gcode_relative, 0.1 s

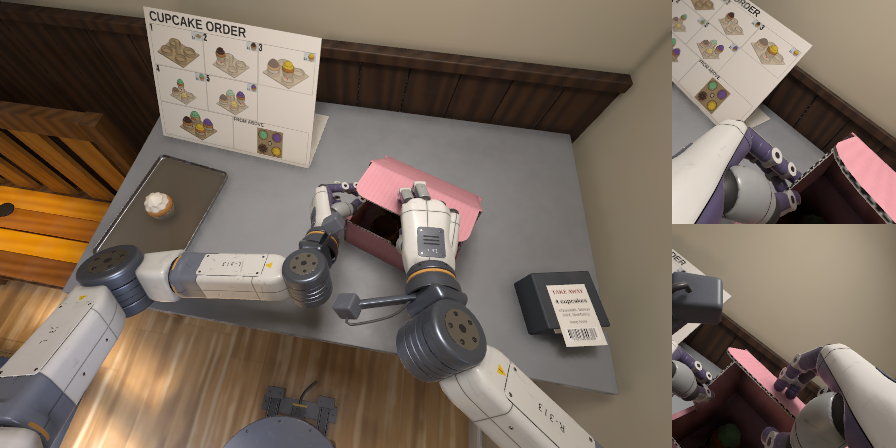R 627 12 245, 54 25 -80, 73 34 60, 37, tips 15 22 124, 24 74 125, 6 74 126, -10 40 66, -21 39 60. L 682 120 157, 84 -38 -38, -41 -91 0, 2, tips 14 -36 125, 25 -53 126, 6 -52 124, -10 -42 57, -22 -41 52. Base. Camera 354 -11 710, 39 22 -89, 49 -87 0

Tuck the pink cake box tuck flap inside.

T1 G91 G1 X3.9 Y-0.4 Z-10.8 A-0.6 B1.2 C0.2 S34.7
T1 M100 (middle) 0.0 -0.7 -1.0
T2 G91 G1 X0.0 Y0.0 Z0.0 A0.0 B0.0 C0.0 S0.3
